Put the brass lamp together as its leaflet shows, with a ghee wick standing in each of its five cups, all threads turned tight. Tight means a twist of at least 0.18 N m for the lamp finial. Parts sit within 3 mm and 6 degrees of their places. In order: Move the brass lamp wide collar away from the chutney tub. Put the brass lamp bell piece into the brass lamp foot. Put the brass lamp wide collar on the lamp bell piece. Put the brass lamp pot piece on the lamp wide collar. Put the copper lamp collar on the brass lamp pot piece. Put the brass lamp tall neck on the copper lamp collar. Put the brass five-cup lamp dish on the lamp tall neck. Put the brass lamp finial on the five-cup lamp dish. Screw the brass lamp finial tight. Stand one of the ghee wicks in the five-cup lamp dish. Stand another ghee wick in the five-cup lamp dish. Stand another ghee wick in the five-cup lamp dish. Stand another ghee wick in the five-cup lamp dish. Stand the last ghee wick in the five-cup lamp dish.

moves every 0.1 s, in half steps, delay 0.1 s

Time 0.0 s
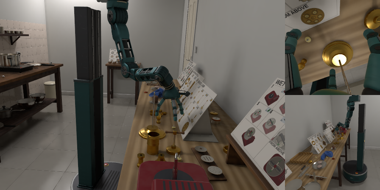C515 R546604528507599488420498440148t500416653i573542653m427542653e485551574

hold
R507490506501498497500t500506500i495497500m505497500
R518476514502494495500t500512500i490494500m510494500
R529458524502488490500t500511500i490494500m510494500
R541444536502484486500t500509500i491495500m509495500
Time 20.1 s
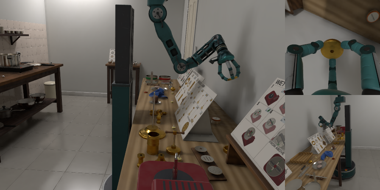C515 R630551548534589470527521594047t500467652i527515651m472516652e563544586

R495494494m530478482
Rm530478482
R500498500m530478482
Rm530478482
Rm530478482 B497500501
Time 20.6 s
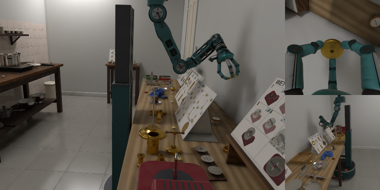C515 R629549546534588468527524593047t500467652i527515651m472516652e563544586

Rm530478482 B490500505
Rm530478482 B480500511
Rm530478482 B471499519
Rm530477482 B463499526
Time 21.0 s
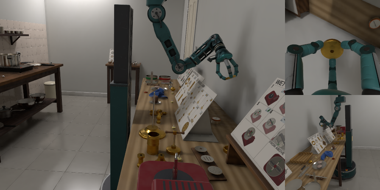C515 R625550547534588468527524593047t500467652i527515651m472516652e555544587

R491494504m530477482 B455498529
Rm530477482 B448497532
Rm530477482 B442497534
Rm530477482 B438497533
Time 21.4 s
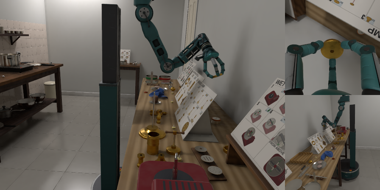C515 R609549556536588470521524595047t500467652i527515651m472516652e540544590

Rt500527488m530477482 B435496534
R496498500500498500500i473484486m530477482 B432496535
Rm530477481 B431496533
Rm530477481 B431496531
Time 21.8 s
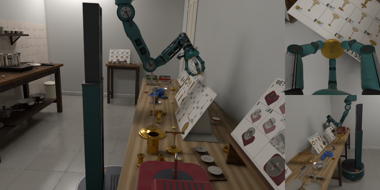C515 R579549568539588474509524597047t500468652i527515651m472516652e503544595

Rm530477481 B433496529
R501498497m530477481 B436497526
Rm530477481 B441497523
Rm530477481 B446497522
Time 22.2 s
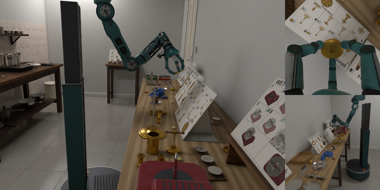C515 R552549576542588478500524597047t500468652i527515651m472516651e474544595

Rm530477481 B452498519
Rm530477481 B460498514
R504500498m530477481 B468498512
Rm530477481 B477499508
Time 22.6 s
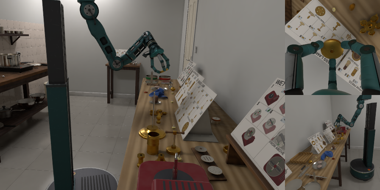C515 R532549579543588481494524597047t500468652i527515651m472516651e456544594

Rm530477481 B486499503
R505502502m530477481
Rm530477481
Rm530477481
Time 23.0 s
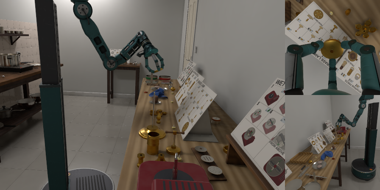C515 R528549578543588481493524597047t500468652i527515651m472516651e452544593

Rm530477481
Rm530477481
Rm530477481
R497498499m530477481
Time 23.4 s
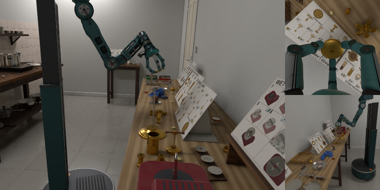C515 R528549579543588482493524597047t500468652i527515651m472516651e453544593

Rm530477481
Rm530477481
Rm530477481
Rm530477481 B500500500
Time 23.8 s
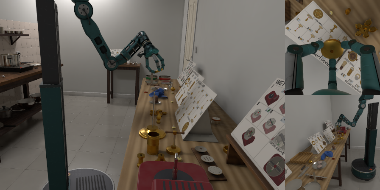C515 R529549579543588482492524597047t500468652i527515651m472516651e452544593

R497504499m530477481e500506500
R498516501m530477481e500518500
R500528500m530477481e500530500
R500538500m530477481e500538500
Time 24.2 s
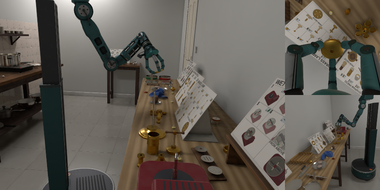C515 R528552579543588482492524597047t500468652i527515651m472516651e452548593

R500548500m530477481e497544499
R500550500i473484487m530477481e496544500
R498542501m530476481e497542499
R498538501m530476481e500540500
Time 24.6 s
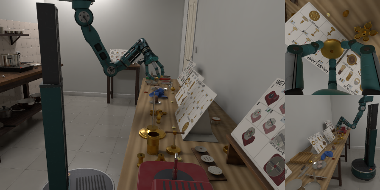C515 R528563579543588482492524597047t500468652i527515651m472516651e451557593

R500538500i473484486m530476481e500540500
R500536500m530476481e503538501
R500536500m530476481e503540501
R500538500m530476481e503542501
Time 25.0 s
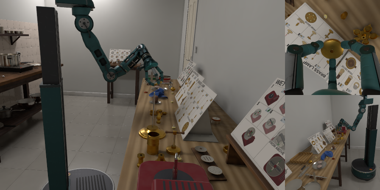C515 R528570579543588482492524597047t500468652i527515652m472516652e451564593

R500542500m530476481e500544500
R498542501m530476481e500542500
R498540501m530476481e500542500
R500538500m530476481e500540500
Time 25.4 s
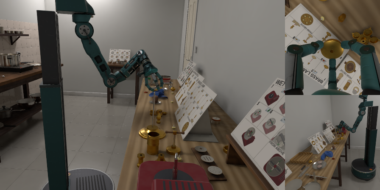C515 R528581579543588482492524597047t500468652i527515651m472516652e452575593

R500538500m530476481e500540500
R500538500m530476481e500540500
R498538501m530476481e500540500
R498532501m530476481e503538501
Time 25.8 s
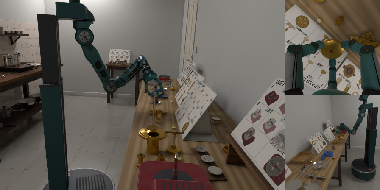C515 R528590579543588482492524597047t500468652i527515651m472516652e452584593

R499522498m530476481e508534503
R500510500i474484486m530476481
Rm530476481
Rm530476481
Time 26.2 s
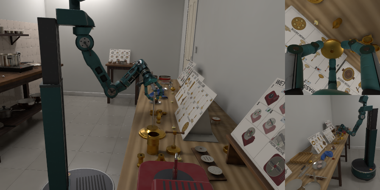C515 R528594579543588482492524597047t500468652i527515651m472516652e453589593

R497500499m530476481
Rm530476481
Rm530476481
R493508499500498504500m530476481
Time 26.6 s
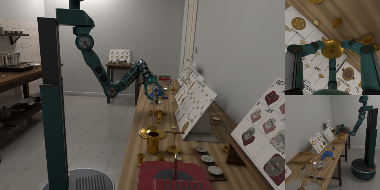C515 R528594579543588482492524597047t500468652i527516651m472516652e452589593

R481518498502494510500m530476481
R468528489503488516500m530476481
R457534479504482522500m530476481
R455542471506480526500m530476481
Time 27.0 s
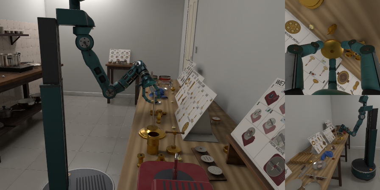C515 R522600577533593487481520596047t500468652i527515651m472516652e448591590

R461546470507480528500m530476481
R466552474507480530500m530476481
R472556482507482530500m530476481
R477558489504482527500m530476481
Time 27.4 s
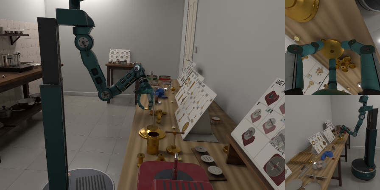C515 R513612572513599496464508593047t500468652i527515651m472516652e444593586

R479556492504482522500m530476481
R482548495504488518500m530476481
R489536496502494510500m530476481
R496528500502496504500m530476481
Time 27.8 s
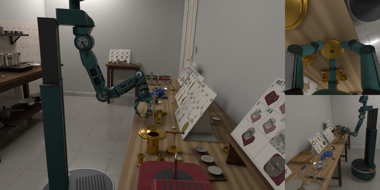C515 R509623571500600500455500589047t500468652i527515651m472516652e442594584

R498522501m530476481
R498520501m530476481
R498520501m530476481
R500518500m530476481
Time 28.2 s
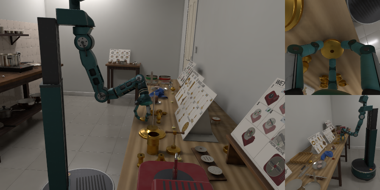C515 R509628571499600500454500589047t500468652i527515651m472516652e440594584

R500518500m530476481
R500512500i474485487m530476481
Rm530476481
Rm530476481
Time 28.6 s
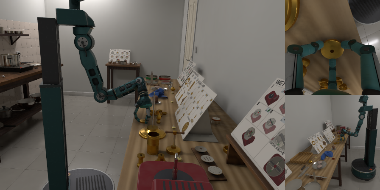C515 R509631571500600500454500589047t500468652i527515652m472516652e439595584

Rt499527488m530476481
R500500500t499525490i476486489m529480484
Rt500512496i489493496m513489495
Rt500499500i500500501m500500501
Rt500499500i501500500m499500500
Rt500499500i501501500m499501500
Rt500499499i501501499m499501499
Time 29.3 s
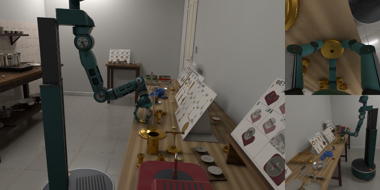C515 R509631571500600500454500589053t500465652i529517652m469518652e439595584

Rt500497500i503502500m497501500
Rt500494500i506504500m496503500
Rt500496500
Rt500498500
hold
